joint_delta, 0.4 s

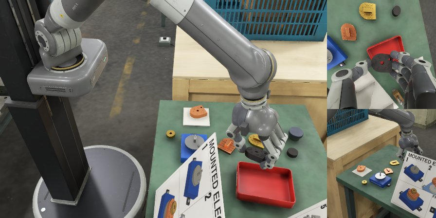R joints 30 43 11 81 -19 53 -6, 706 -257 956, 21 -1 -98, 86 -47 19, 54, tips 0 -39 176, 30 32 177, 0 38 178, -30 36 178. Torso joints 761. Base. Camera 535 -818 1586, -12 74 -66, 99 14 -2

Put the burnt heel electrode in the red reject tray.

R499656524249416705244485t500516496i500498500m500486497r500491499 B500500500
